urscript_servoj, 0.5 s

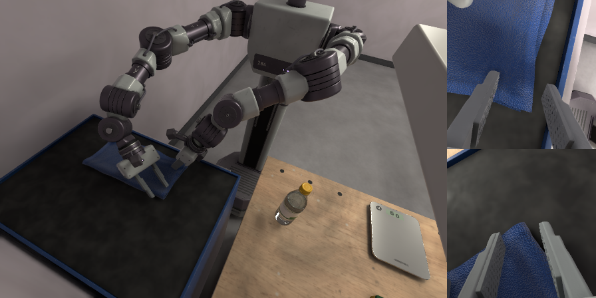R joints 86 28 -108 44 -37 44 -125, 713 -168 29, 22 67 -71, 95 -31 0, 41. L joints 98 -7 -124 64 -28 24 -90, 583 -179 29, 4 -50 -87, -100 -3 -2, 51. Torso joints 804. Camera 935 97 613, -62 -21 -76, -41 91 9
servoj([1.4981, 0.4861, -1.8880, 0.7749, -0.6429, 0.7674, -2.1876]) # right
rq_move(154) # right
servoj([1.7152, -0.1279, -2.1660, 1.1248, -0.4903, 0.4174, -1.5772]) # left
rq_move(129) # left
set_torso([0.804])

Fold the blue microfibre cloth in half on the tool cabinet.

servoj([1.4574, 0.4585, -1.9010, 0.7176, -0.6090, 0.7907, -2.1944]) # right
rq_move(176) # right
servoj([1.6732, -0.1395, -2.1831, 1.0982, -0.4729, 0.3977, -1.5938]) # left
rq_move(151) # left
